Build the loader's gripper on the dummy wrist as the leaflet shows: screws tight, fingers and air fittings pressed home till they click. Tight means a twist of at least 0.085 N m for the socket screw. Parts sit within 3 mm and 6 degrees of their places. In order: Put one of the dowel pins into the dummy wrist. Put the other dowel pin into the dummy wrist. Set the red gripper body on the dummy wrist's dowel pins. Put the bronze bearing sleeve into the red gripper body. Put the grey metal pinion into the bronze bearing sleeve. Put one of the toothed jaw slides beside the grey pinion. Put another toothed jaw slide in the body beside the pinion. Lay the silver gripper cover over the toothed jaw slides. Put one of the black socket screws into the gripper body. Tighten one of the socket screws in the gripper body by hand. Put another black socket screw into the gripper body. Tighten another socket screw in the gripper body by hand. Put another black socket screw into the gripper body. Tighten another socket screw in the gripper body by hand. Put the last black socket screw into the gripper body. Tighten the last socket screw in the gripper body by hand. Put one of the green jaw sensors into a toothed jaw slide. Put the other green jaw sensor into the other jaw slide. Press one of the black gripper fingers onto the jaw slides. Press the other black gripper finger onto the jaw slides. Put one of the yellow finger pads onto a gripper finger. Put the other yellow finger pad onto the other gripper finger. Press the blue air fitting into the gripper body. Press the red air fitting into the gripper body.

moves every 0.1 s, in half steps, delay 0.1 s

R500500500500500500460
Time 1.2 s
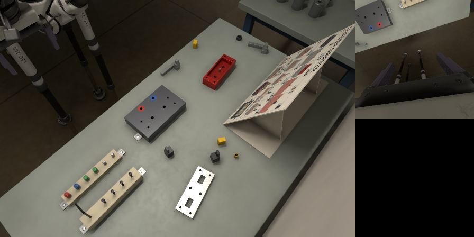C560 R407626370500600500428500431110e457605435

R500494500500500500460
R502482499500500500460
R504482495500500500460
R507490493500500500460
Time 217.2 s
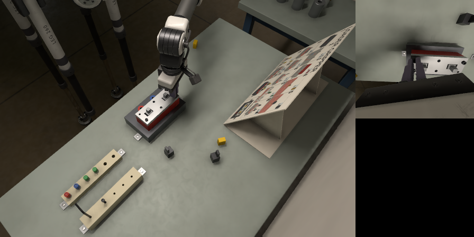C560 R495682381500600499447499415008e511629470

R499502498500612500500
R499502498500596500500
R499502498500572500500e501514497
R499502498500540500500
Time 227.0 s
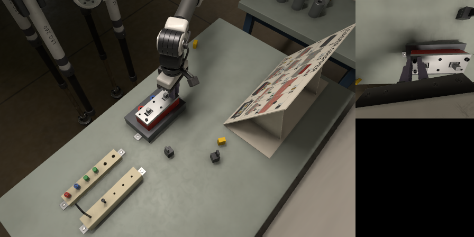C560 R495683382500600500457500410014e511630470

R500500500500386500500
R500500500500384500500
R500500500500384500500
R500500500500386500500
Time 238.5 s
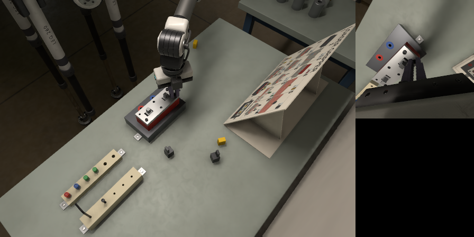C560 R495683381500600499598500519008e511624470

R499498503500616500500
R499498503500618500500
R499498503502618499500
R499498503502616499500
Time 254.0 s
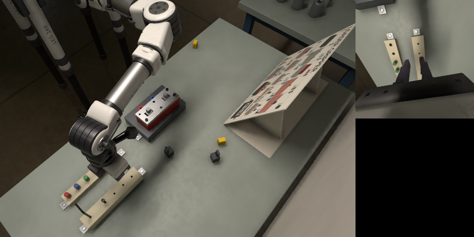C560 R451679308500600501586500448026e483620389

R466506437499454498500
R477504455499468498500
R484502470497478499500
R493500485
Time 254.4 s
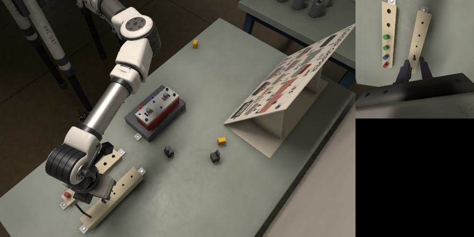C560 R445681297500600501596500474026e474622382

hold
R500500500500500500500
hold
hold
hold
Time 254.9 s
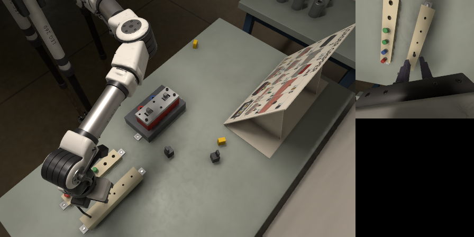C560 R444681295500600500598500478026e473622380

hold
R500512500e502498499
R500524500
R500536500
R498544501
R498536501
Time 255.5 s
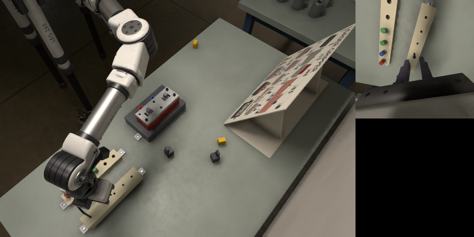C560 R444686295500600500598500478026e473624380

R498526501
R500512500
hold
hold
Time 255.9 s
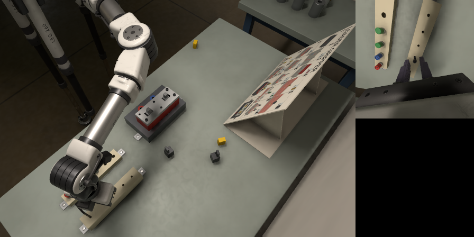C560 R444690295500600500598500478026e473626380

R500500500500500500474
hold
hold
hold
hold
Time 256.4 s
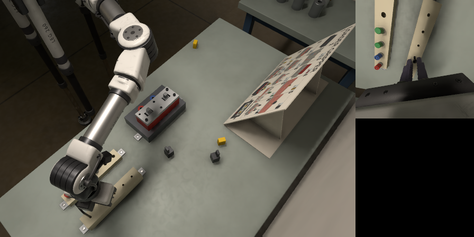C560 R444690295500600500598500478008e473626380

hold
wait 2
R500486500
R500472500
R501458502500498500500
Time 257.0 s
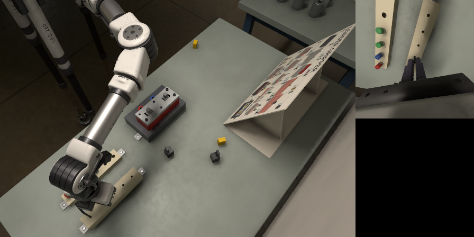C560 R444689295500600500598500478008e473625380

R501454506500496500500
R505460516500488500500
R510470527500476500500
R516478544500462500500
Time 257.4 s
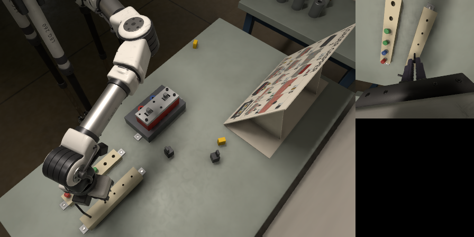C560 R444681297500600500599500484008e474621381

R520480558500450500500
R523480568501440502500
R525478574501434502500
R524478577501434502500
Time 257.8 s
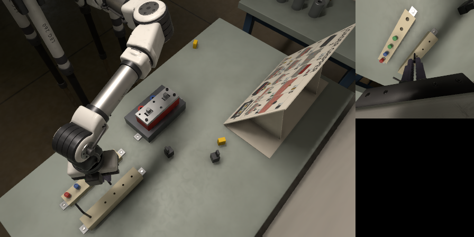C560 R449676311500600500597500526008e486615393

R525478579500434500500
R524476577500432500500
R526476576500432500500
R526476576501432502500
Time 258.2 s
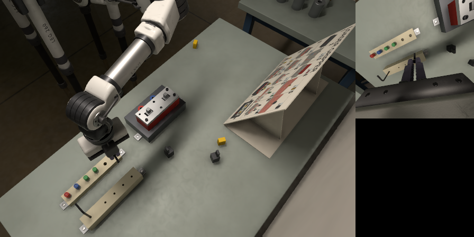C560 R454671326500600499575500567008e495608407

R525478579501432502500
R525476579501432502500
R525478579502434499500e529484574
R526478576501434502500e530504571
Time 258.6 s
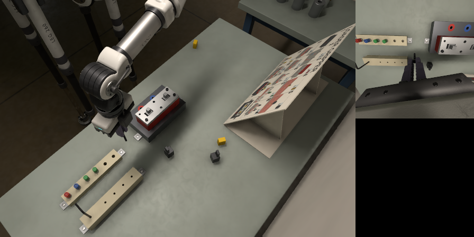C560 R459667342500600499536500593008e502602422

R525478574501434502500e525496574
R524478570501438502500e519492573
R520480563502444499500e517504562
R515486552502454499500e515510552
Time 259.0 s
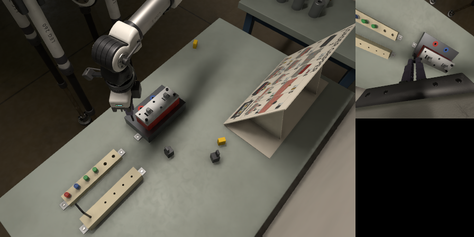C560 R463663355500600499498501600008e505601433

R514492541502464499500
R510500527500476500500
R505512516500486500500
R501522506
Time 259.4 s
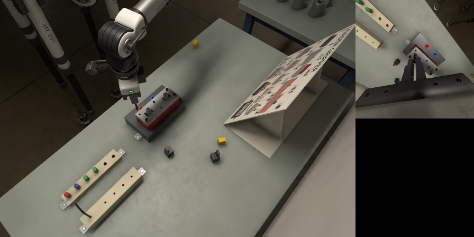C560 R466662362500600500475500597008e507602442

R501524502
R500516500
hold
hold
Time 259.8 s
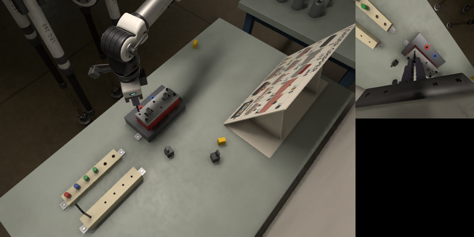C560 R466666363500600500474500597008e508603443

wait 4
R500502500
R500506500498500501500
R500510500
R501512502
R499512503
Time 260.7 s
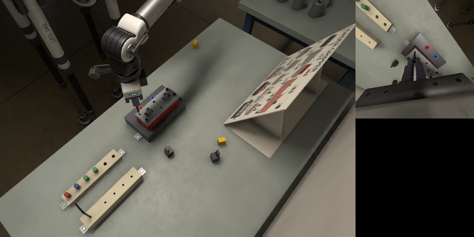C560 R466667363500600499474501597008e508604443

R498512501
R500512500
R500512500
R500512500
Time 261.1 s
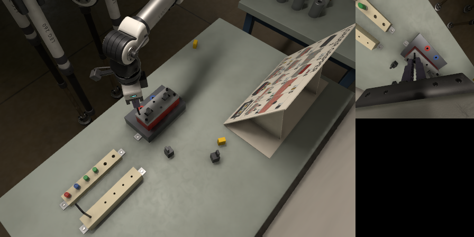C560 R466670363500600499474501597008e508605443

R500512500
R500512500
R500512500
R500512500
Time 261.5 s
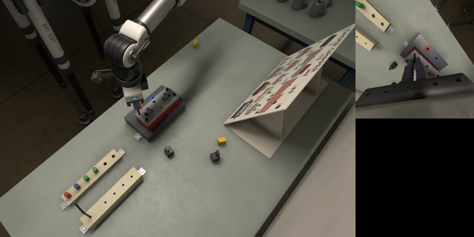C560 R466672363500600499474501597008e509606443

R500512500
R500512500
R500512500
R500512500
